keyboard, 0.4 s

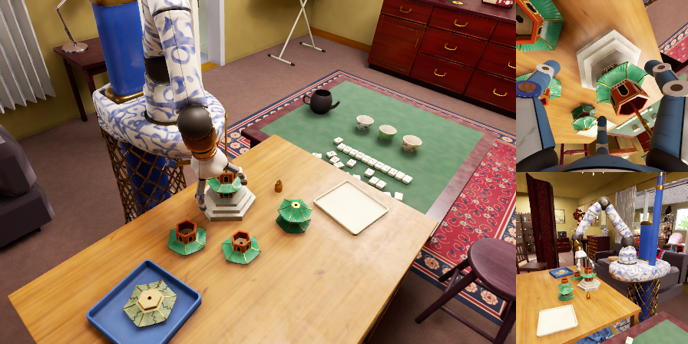R -79 639 696, 14 95 27, 41 -31 86, 131, tips 0 -73 147, 64 37 146, -64 37 147. Base. Camera 757, 3 64 76, 100 -5 0

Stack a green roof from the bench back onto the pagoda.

> a37 r17 s64 k8 e4 j5 x2 index -1 0 0
